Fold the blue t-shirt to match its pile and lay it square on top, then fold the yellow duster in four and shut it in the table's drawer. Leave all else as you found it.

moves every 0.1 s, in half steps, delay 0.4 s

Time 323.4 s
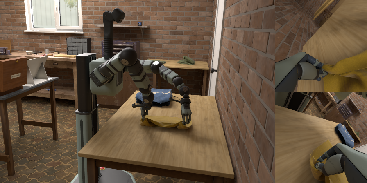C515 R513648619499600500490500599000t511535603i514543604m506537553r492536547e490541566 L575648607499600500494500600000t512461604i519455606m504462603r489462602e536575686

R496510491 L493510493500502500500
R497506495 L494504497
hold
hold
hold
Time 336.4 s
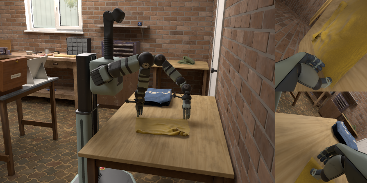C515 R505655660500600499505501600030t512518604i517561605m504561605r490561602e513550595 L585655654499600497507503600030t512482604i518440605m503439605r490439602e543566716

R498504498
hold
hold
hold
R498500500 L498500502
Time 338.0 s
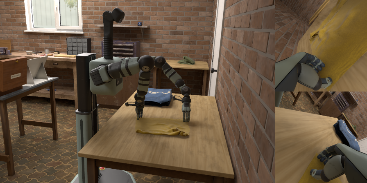C515 R505659658500600500505500600030t512517604i517560605m504561605r490561602e514554593 L584659652501600497507503600031t513483604i518440605m503439605r490439602e543569714

R497504493t503527488i500483494m500490497r500496500 L497504495t503474489i499515495m500509497r500503500
R497502493t502514494i500490497r500496500 L496502497t502484493i500511497m500507499r500504500
R497502493m500496500r500496500 L496502497i500511496m500506499r500505500
R497504493t501509497i499491498r500496500 L497504495t501489496i500511497m500504500r500504500
R497504493m500497500r500496500 L495504495m500504499r500504500
R498504491500500500500t500507498m500498500 Lt501490496i499510497m500504499r500503500
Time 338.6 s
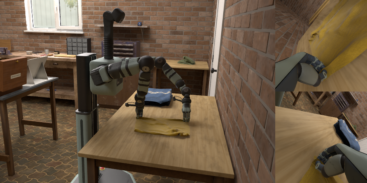C515 R505659657500600500505500600000t514539599i518550602m504552602r490555602e514554592 L584660652500600497507503600000t514462599i517450603m504447603r490445602e543570713

R500506490t501508497m500497500r500497500 L497506495i499511497r500503500
R500506492t501507498i500491498 L497506495t501491497i499510497
R500506492t501511495i500488496m500496499r500498500 Lt502484492i500514494m501506498r500502500
R500506492r500498500 L496506497t502484492i500514494
R500506492t502517491i499484494m500494498 Lt502481490i499516493m500507497
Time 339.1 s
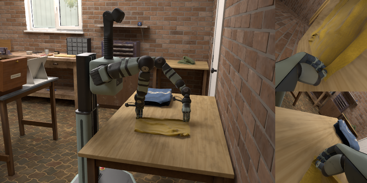C515 R505659656500600500505500600000t514539600i517550604m504548603r490549602e513554591 L584659651501600497507503600000t514462600i518451604m503450603r490451602e543570713

Rt502518490i499483494 Lr500501500
Rt502519489i499482493m501494498 Lt502480489i499517493m500507498r500501500
R499506496t503520488i499482492m501494497r500498500 Lr500501500
Rt503521488i500481492m501493497 L500504502t504480489
Lt504479489i502518493r500501500
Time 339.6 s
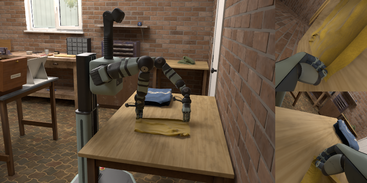C515 R505659655500600501505499600000t514539601i517550604m503547603r490546602e513554589 L584659650500600497507503600000t514462600i517452604m504452603r490454602e543570712

L500506502m501506497
Rt503522488m500493497 Lt503478488i499519492m501507497r500502500
R496504497 Lm501506497r500502500
hold
Rt503522487i500480491r499499500 Lr500501500
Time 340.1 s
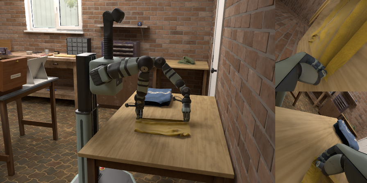C515 R505659655500600501505499600000t514539601i516549605m504546604r490544602e512554589 L584659649500600497507503600000t514461601i517452605m503454604r490455602e543570712

Rm500492496
hold
hold
hold
L498504502
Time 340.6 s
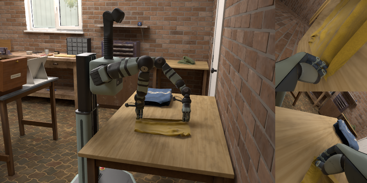C515 R505659655500600501505499600000t514539601i517549605m504546604r490544602e512554589 L584659649500600497507503600000t514459601i522453605m504456603r490458602e543570712

R496498497 L498498502502500500500
R497488495498502500500 L498488500
R496478497 L496478497t503480488m500507497
R496472499500502500500 L496470497
R496470499500502500500 L496466497r500501500
R498466500500502500500 L498464498t503479488i495518491
R502464500498502500500 L500462498502502500500
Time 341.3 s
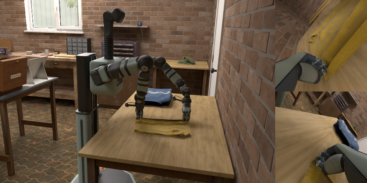C515 R505658654500600500506500600000t515539601i518549605m503544604r489543602e512552589 L584658649500600498507502600000t514459601i521453605m504455603r490458602e543569712

R502462500498502500500 L502460498
R504460503500502500500 L504458499500502500500i497520491
R506456503 L504456499
R506454503500502500500 L507452497498502500500m501508497
R506456503500504500500 L507454497t505479487i498521490r500501500
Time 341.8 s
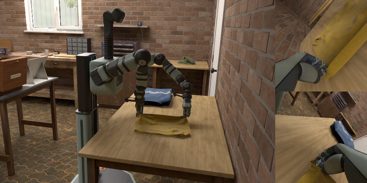C515 R505649654500600499508501600000t515539601i518549605m503544604r489543602e508544589 L584650649500600498508502600000t513459601i520452605m503456603r490459602e542563712

R503472505 L502470498500502500500
R500490502
hold
R500500500
hold
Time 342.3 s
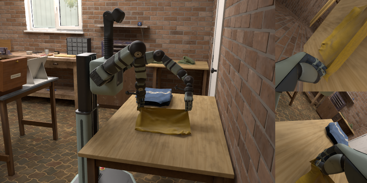C515 R507638655500600500510500599000t515539601i518549605m503544604r489543602e500533589 L586638648500600497509503600000t512459601i518452606m503455604r490459602e541557713

hold
hold
R498500502 L498500502
L498500502
hold
hold
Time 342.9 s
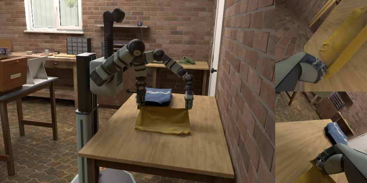C515 R508636655500600500510500599000t515539601i518549605m503544604r489543602e499532589 L586636648500600498510502599000t512459601i519452606m503455604r490460602e541556713

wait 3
Le506516513
Le508524520
hold
Le506524513
hold
R500488502 L500488500e503514505
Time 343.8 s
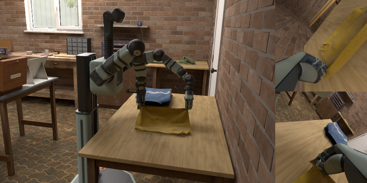C515 R508636655500600500510500599000t515539601i518549605m503544604r489543602e500532589 L586637648500600498510502599000t512459601i519452606m503455604r490460602e541557714

R505464505 L505462497498502500500e498494498
R507448505500502500500 L507446497e495482493
R507444507 L505442497498502500500
R506446509500504500500 L504446499500504500500
R508448512 L506448501500504500500
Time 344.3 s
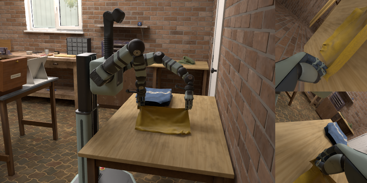C515 R508636655500600500511500599000t515539601i518549605m503544604r489543602e499531589 L586636648500600498510502599000t512459601i519452606m503455604r490460602e542561718

R506448513500502500500 L506448503
R505448515500502500500 L505446507498502500500
R506448520500504500500 L504446513
R508448524 L505446517500504500500
R507448528500502500500 L506448520
